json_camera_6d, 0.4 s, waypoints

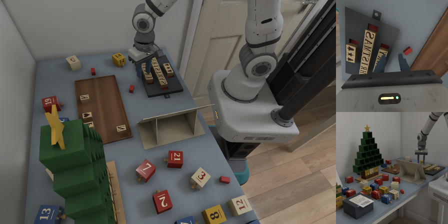R -101 -163 773, -12 60 79, -71 51 -49, 36. Base. Camera 601, 11 -60 -79
{"arm": {"position": [-0.101, -0.163, 0.773], "rotation": [0.698, 0.618, -0.363, -0.707, 0.512, -0.488], "gripper": 0.036}, "base": [0.000, 0.000, 0.000]}

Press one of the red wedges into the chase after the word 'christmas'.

{"arm": {"position": [-0.139, -0.134, 0.755], "rotation": [0.981, 0.194, -0.002, -0.155, 0.778, -0.608], "gripper": 0.040}, "base": [0.000, 0.000, 0.000]}
